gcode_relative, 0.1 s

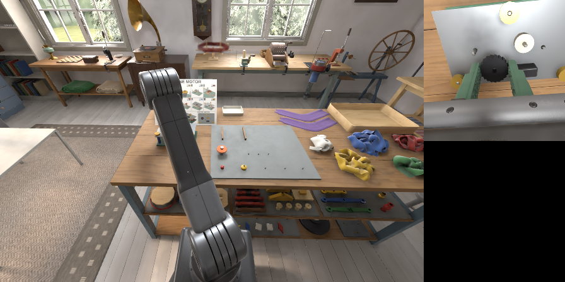R 685 278 129, 1 0 -100, 2 -100 0, 37. Base. Head 3 41. Camera -83 6 679, 75 3 -66, 5 -100 0

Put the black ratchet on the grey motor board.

G91 G1 X-8.9 Y-21.3 Z2.0 A0.0 B0.0 C0.0 S27.4
